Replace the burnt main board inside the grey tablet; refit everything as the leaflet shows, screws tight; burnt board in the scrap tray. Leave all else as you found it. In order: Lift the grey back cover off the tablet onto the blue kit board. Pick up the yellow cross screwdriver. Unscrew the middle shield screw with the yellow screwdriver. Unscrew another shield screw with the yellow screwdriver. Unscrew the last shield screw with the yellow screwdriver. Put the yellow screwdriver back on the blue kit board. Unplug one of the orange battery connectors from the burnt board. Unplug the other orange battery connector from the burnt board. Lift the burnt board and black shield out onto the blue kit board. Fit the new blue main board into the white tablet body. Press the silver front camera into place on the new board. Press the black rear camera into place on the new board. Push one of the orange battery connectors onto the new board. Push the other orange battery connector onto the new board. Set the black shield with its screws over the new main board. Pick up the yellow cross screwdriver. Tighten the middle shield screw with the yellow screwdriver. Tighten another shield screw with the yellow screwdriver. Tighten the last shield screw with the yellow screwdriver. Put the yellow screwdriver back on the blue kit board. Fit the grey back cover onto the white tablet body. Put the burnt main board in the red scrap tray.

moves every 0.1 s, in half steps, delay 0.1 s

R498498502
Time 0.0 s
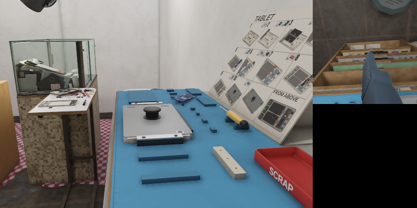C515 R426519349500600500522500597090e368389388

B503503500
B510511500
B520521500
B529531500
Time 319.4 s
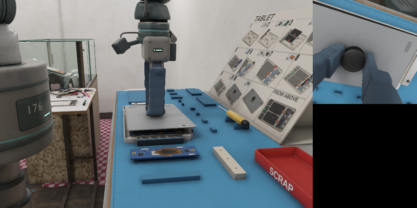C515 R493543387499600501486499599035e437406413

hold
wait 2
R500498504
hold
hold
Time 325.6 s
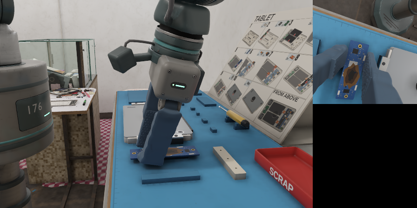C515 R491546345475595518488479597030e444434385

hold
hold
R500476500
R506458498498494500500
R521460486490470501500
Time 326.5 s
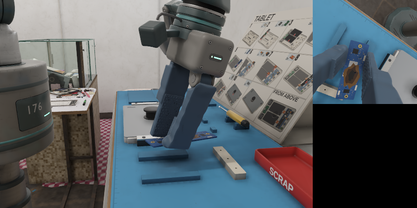C515 R499539340472596499456488589030e447434390

R563488461475420490500
R565490463477420486500
R571492464481422483500
R581492459489430485500
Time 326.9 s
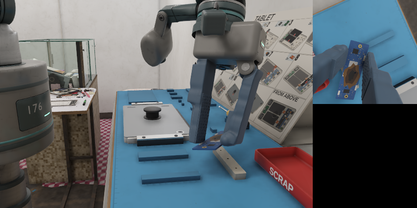C515 R512538331487595471414504551030e449431395

R591496455493438491500
R595502452497444492500
R591504459497450492500
R572500468500460494500
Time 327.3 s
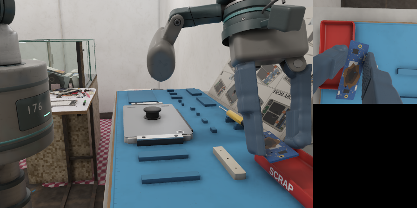C515 R530538321509593466401512506030e451438392

R548498478500472496500
R523496490500486496500
hold
hold
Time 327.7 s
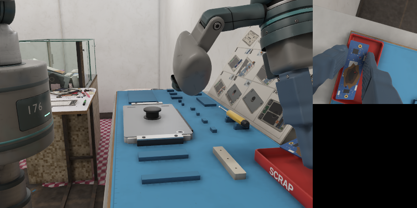C515 R542538316519593469402515485030e454450388

R496498502
hold
hold
R494510504
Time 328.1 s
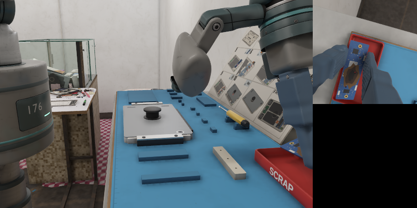C515 R542538316519593469402515485030e453449388

R490524505
R490528503
R492520503500500500510
R496510504500500500505
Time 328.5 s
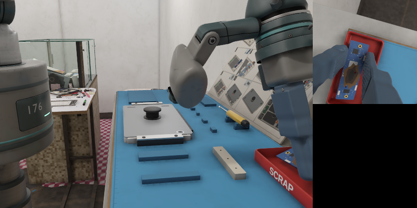C515 R541543316519593468402515485030e453450387

hold
hold
R496496502
hold
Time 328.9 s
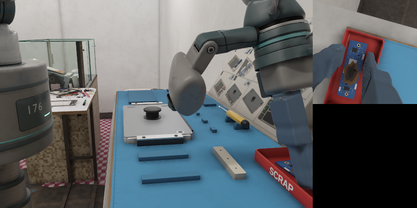C515 R540544316519593469402515485035e454451387

hold
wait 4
R496494504
hold
hold
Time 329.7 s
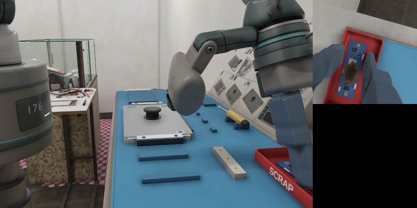C515 R540544316519593469402515485035e453450387

hold
R498476502
R494452504498500500509
R477436514
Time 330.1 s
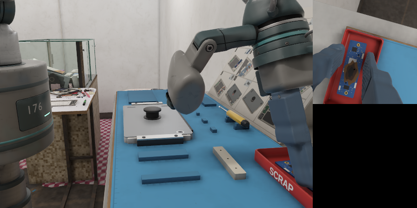C515 R540543316519593469402515485035e453450387

R456434524500500500520
R434430531
R423430536500500500504
R421432538
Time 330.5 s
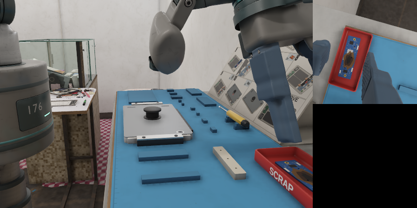C515 R532530320520593468402515485056e447432391

R427436536
R444450529
R461466519
R479482510
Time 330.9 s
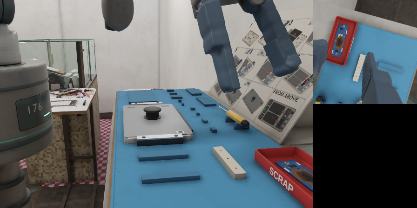C515 R518517327520592467403516485060e436413398

hold
hold
hold
hold
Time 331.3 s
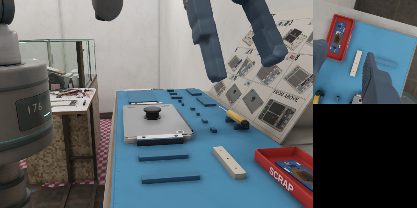C515 R515515328520593468402515485060e434411399

hold
hold
hold
hold
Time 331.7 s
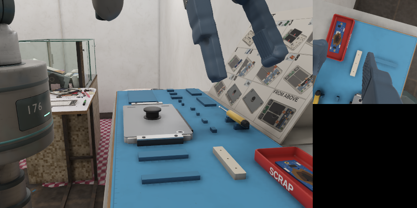C515 R515515328519593468402515485060e434411399

hold
hold
hold
hold
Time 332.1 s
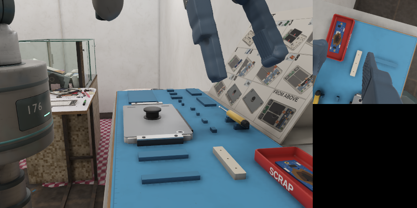C515 R515515328519593468402515485060e434411399

done
